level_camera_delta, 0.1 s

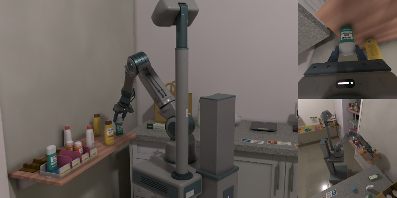R -204 471 1951, -32 87 38, -76 0 -65, 51. Base. Camera 1501, 0 17 99, 100 2 0

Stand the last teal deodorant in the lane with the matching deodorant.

R500496500500500500490 B500500500
